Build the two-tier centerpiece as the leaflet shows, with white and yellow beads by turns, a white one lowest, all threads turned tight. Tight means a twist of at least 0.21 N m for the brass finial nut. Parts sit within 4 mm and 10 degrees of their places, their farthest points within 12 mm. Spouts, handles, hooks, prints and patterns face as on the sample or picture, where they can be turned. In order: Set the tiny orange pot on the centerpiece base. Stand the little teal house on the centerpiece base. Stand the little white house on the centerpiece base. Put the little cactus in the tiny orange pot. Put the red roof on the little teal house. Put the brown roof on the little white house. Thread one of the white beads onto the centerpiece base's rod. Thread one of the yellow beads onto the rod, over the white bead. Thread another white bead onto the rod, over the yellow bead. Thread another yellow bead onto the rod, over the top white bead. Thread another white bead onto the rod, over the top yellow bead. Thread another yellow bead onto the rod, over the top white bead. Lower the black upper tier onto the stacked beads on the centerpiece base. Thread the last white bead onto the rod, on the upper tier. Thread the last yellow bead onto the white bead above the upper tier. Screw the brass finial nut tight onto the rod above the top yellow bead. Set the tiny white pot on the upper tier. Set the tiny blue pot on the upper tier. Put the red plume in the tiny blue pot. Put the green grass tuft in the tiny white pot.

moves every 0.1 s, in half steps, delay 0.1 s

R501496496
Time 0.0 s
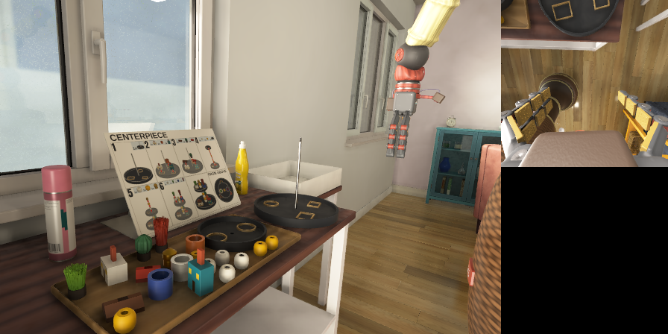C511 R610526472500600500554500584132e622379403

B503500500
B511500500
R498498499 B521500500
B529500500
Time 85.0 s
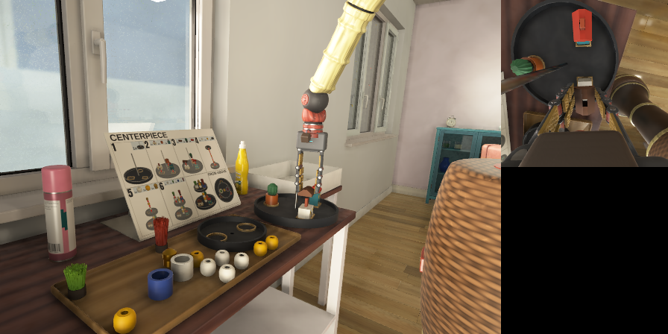C511 R550558494500600500592500462043e580409433

R501506498
R501508496
R501508496
R501508496
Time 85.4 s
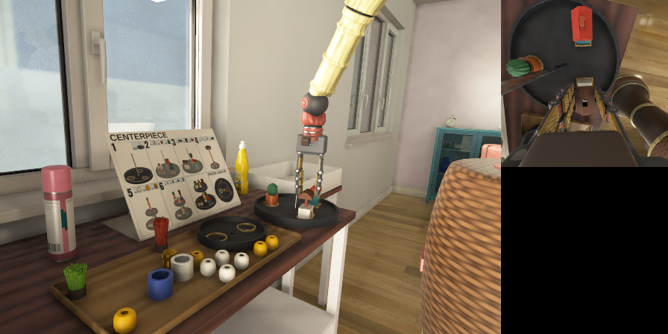C511 R550561494500600500592500462043e580411434

R501508498
R501508498
R501506498
R501506498
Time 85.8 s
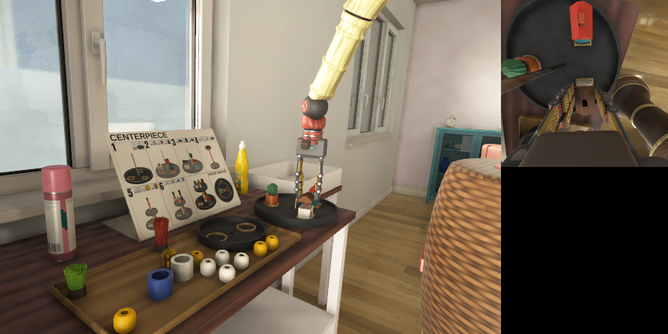C511 R550564494500600500592499462043e579413435

R501508496
R501508496
R501508496
R501508498
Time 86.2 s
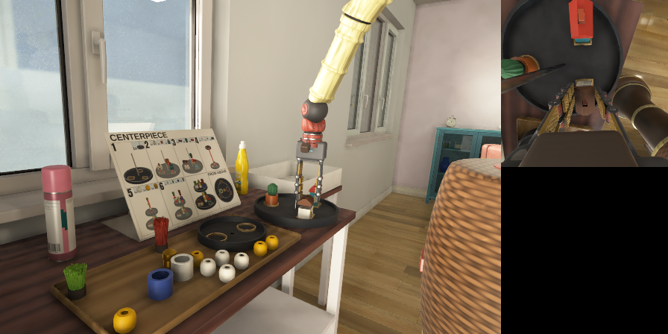C511 R550566494500600500592500462043e579414435

R501508496
R501508496
hold
hold
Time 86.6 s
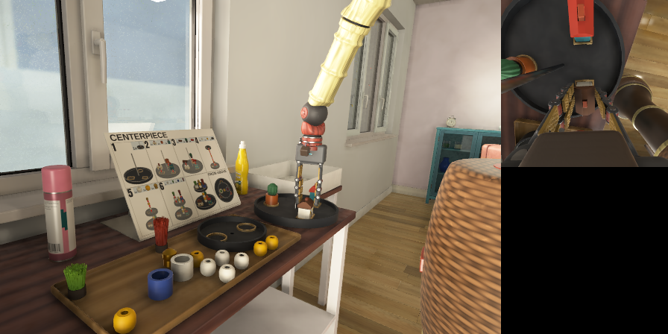C511 R550569494500600500592500462043e578416436

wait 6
R501496498500500500510
hold
hold
hold
hold
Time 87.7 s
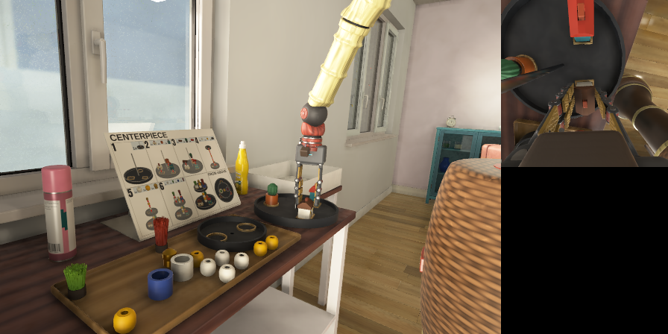C511 R550569494500600500592500462045e578416436

hold
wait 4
R503496497
hold
hold
